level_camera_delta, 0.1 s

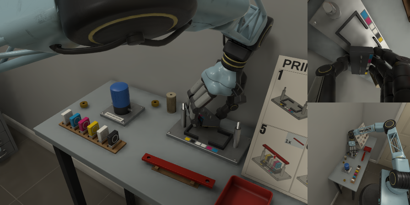R 135 483 635, -26 96 10, -96 -24 -17, 49, tips 0 -32 181, 30 44 178, 0 40 183, -30 40 183. Camera 536, -3 56 83, 100 6 0

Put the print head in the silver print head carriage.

R505491492505495498485t500514497i500500500m500488499r500489499
